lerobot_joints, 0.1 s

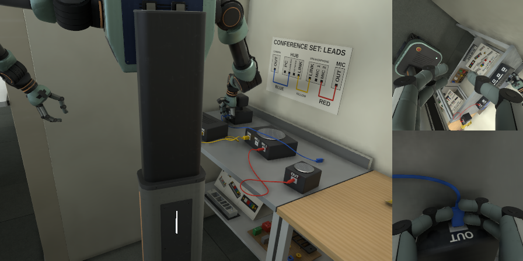R joints 16 31 60 36 -66 -27, 526 -492 32, 26 3 -97, 95 16 26, 9, tips 0 -14 129, 12 9 130, -12 14 131. L joints -55 111 107 163 -26 89, 374 347 177, 13 -57 -81, 59 -62 52, 30, tips 0 24 146, 12 -23 147, -12 -23 147. Torso joints 896. Base. Camera -897 212 608, 86 -32 -39, -33 -94 3
{"right_j1.pos": 15.7, "right_j2.pos": 31.3, "right_j3.pos": 60.2, "right_j4.pos": 36.5, "right_j5.pos": -66.0, "right_j6.pos": -26.7, "right_grip.pos": 7, "right_thumb_x.pos": 0.0, "right_thumb_y.pos": -14.1, "right_thumb_z.pos": 129.3, "right_index_x.pos": 11.5, "right_index_y.pos": 9.0, "right_index_z.pos": 129.8, "right_middle_x.pos": -11.5, "right_middle_y.pos": 14.4, "right_middle_z.pos": 131.3, "left_j1.pos": -55.2, "left_j2.pos": 111.4, "left_j3.pos": 106.7, "left_j4.pos": 163.1, "left_j5.pos": -25.9, "left_j6.pos": 88.9, "left_grip.pos": 23, "left_thumb_x.pos": 0.0, "left_thumb_y.pos": 23.9, "left_thumb_z.pos": 145.6, "left_index_x.pos": 11.5, "left_index_y.pos": -22.8, "left_index_z.pos": 146.8, "left_middle_x.pos": -11.5, "left_middle_y.pos": -22.8, "left_middle_z.pos": 146.8, "t1.pos": 896.0, "forward.pos": 0.0, "left.pos": 0.0, "turn_left.pos": 0.0}

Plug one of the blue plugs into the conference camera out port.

{"right_j1.pos": 19.4, "right_j2.pos": 30.3, "right_j3.pos": 56.1, "right_j4.pos": 33.4, "right_j5.pos": -68.9, "right_j6.pos": -27.0, "right_grip.pos": 0, "right_thumb_x.pos": 0.0, "right_thumb_y.pos": 0.0, "right_thumb_z.pos": 120.4, "right_index_x.pos": 11.5, "right_index_y.pos": -2.2, "right_index_z.pos": 123.5, "right_middle_x.pos": -11.5, "right_middle_y.pos": 1.0, "right_middle_z.pos": 123.8, "left_j1.pos": -55.5, "left_j2.pos": 112.1, "left_j3.pos": 106.5, "left_j4.pos": 164.5, "left_j5.pos": -25.8, "left_j6.pos": 88.0, "left_grip.pos": 24, "left_thumb_x.pos": 0.0, "left_thumb_y.pos": 24.4, "left_thumb_z.pos": 146.0, "left_index_x.pos": 11.5, "left_index_y.pos": -23.1, "left_index_z.pos": 146.9, "left_middle_x.pos": -11.5, "left_middle_y.pos": -23.1, "left_middle_z.pos": 146.9, "t1.pos": 896.1, "forward.pos": 0.1, "left.pos": 0.0, "turn_left.pos": 0.0}
